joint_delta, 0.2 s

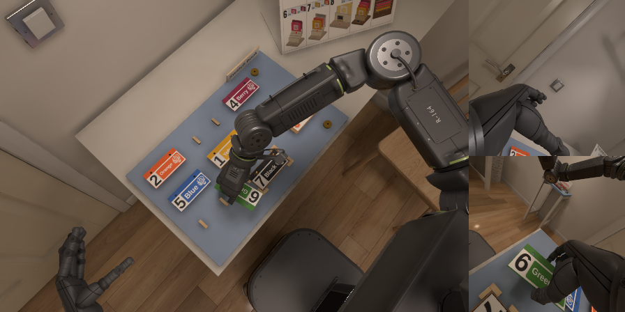R joints 102 23 -116 97 128 -44 -45, 440 21 83, -7 -7 -99, -17 98 -6, 33, tips 12 8 105, 13 70 105, 5 37 57, -9 34 51, -18 33 46. L joints 10 57 17 115 102 -42 63, 506 290 340, 25 -97 1, -97 -25 1, 81, tips 13 10 103, 18 -89 104, 3 -89 105, -11 -90 102, -24 -88 86. Torso joints 696. Camera 342 179 868, 20 -26 -94, -74 -67 3

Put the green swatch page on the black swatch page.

R564526429575461611647485t500505500i500496500m500500500r500500500l500500501 L500501500500500500501500
